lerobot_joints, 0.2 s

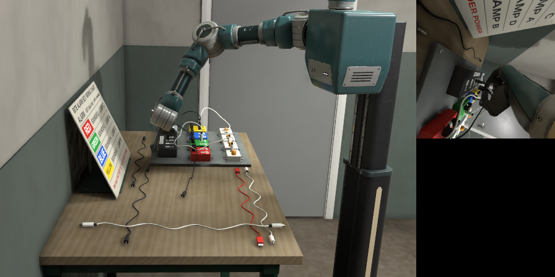R joints 82 42 -132 81 53 -100 82, 444 -445 83, -66 -57 -49, 65 -76 0, 1, tips 18 35 106, 19 56 108, 6 45 63, -10 43 56, -22 42 51. Torso joints 809. Base. Camera 774 1261 591, -26 -92 -29, -97 26 3
{"j1.pos": 82.4, "j2.pos": 42.1, "j3.pos": -132.2, "j4.pos": 80.8, "j5.pos": 53.4, "j6.pos": -100.3, "j7.pos": 81.8, "grip.pos": 1, "thumb_x.pos": 17.9, "thumb_y.pos": 34.8, "thumb_z.pos": 106.3, "index_x.pos": 18.6, "index_y.pos": 56.4, "index_z.pos": 108.1, "middle_x.pos": 6.3, "middle_y.pos": 44.9, "middle_z.pos": 63.2, "ring_x.pos": -9.8, "ring_y.pos": 43.1, "ring_z.pos": 56.1, "little_x.pos": -21.6, "little_y.pos": 41.8, "little_z.pos": 51.4, "t1.pos": 809.2, "forward.pos": 0.0, "left.pos": 0.0, "turn_left.pos": 0.0}

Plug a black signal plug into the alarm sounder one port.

{"j1.pos": 82.5, "j2.pos": 42.1, "j3.pos": -132.2, "j4.pos": 81.0, "j5.pos": 53.3, "j6.pos": -100.3, "j7.pos": 81.9, "grip.pos": 0, "thumb_x.pos": 18.0, "thumb_y.pos": 37.0, "thumb_z.pos": 105.3, "index_x.pos": 19.5, "index_y.pos": 53.4, "index_z.pos": 106.1, "middle_x.pos": 6.3, "middle_y.pos": 43.9, "middle_z.pos": 66.2, "ring_x.pos": -9.9, "ring_y.pos": 42.1, "ring_z.pos": 58.1, "little_x.pos": -21.6, "little_y.pos": 40.8, "little_z.pos": 53.4, "t1.pos": 809.2, "forward.pos": 0.0, "left.pos": 0.0, "turn_left.pos": 0.0}
